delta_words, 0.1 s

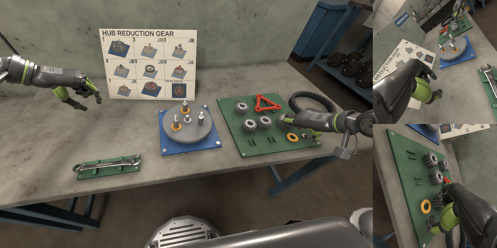R 413 451 335, 24 94 24, -70 1 71, 30, tips 16 16 107, 16 79 108, 6 44 74, -10 40 66, -22 39 60. L -294 313 342, 15 98 9, -86 17 -49, 17, tips 15 -24 124, 15 -69 125, 6 -44 75, -10 -40 66, -22 -39 60. Base. Head -9 50. Camera 486, 0 77 64, 100 0 0

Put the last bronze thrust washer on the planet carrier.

R left 1 away 1t500500500i500500500m500500500l500500500 L right 0 open 1t500500500i500500500m500500500l501500500 B500500500
